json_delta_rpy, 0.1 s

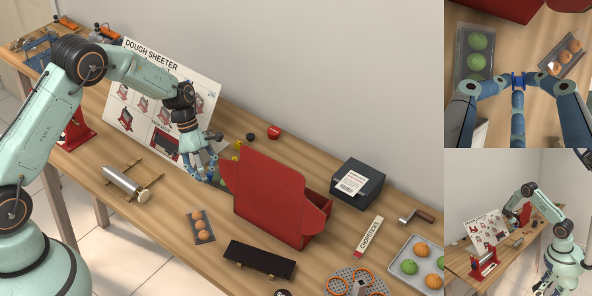R 201 -492 920, -44 -23 -87, -49 87 2, 18, tips 0 -16 147, 16 8 147, -15 8 146. Base. Camera -907 -422 2076, 72 -8 -69, -11 -99 0

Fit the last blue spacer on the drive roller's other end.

{"arm": {"position": {"x": 12.4, "y": 15.2, "z": 8.0}, "rotation": {"roll": -0.4, "pitch": -1.0, "yaw": -3.6}, "grip": 0.02}}
